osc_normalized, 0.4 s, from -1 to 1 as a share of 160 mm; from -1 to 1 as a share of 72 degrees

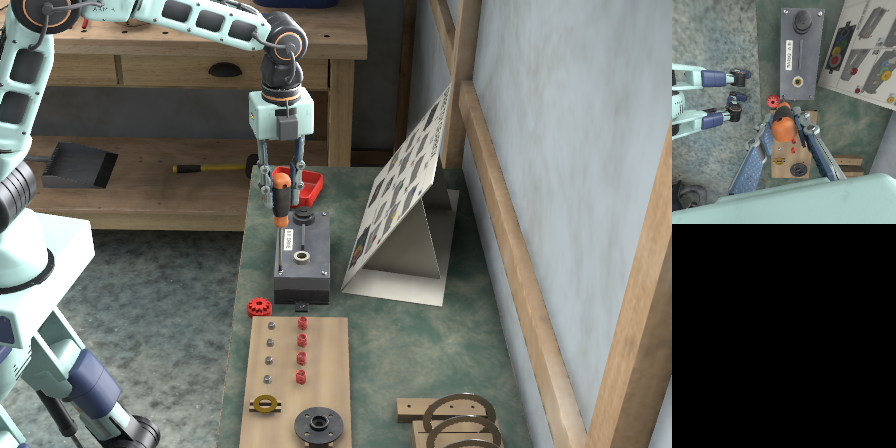R 447 198 239, -1 -1 -100, 87 49 -1, 32. Base. Camera 799 -1054 1051, -16 81 -56, 98 22 3

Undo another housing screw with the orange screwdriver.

[0.009, 0.008, 0.001, 0.004, 0.006, 0.547, 1.00, 0.000, 0.000, 0.000]
